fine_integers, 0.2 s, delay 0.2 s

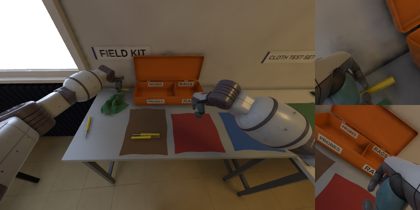R 625 -216 963, 0 0 -100, 100 2 0, 10, tips 24 36 133, 26 79 135, 9 54 92. L 973 319 852, -1 0 -100, -100 -7 1, 1, tips 24 -42 133, 27 -71 135, 9 -55 81. Base. Head 0 45. Camera 196 0 1447, 71 0 -71, 0 -100 0
62500,-21553,96270,22023,22378,-65,998,2416,3635,13274,2598,7945,13535,867,5400,9240,97257,31911,85158,22911,-21409,-120,123,2440,-4153,13271,2703,-7111,13526,870,-5523,8121,0,0,0,12,7864

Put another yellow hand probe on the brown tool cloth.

62494,-21549,96272,22022,22378,-64,1002,2424,3642,13274,2589,7921,13528,866,5406,9257,97211,31944,86596,22907,-21393,-125,32,2490,-4453,13136,2741,-6840,13398,872,-5471,8149,-3,22,-1,15,7858
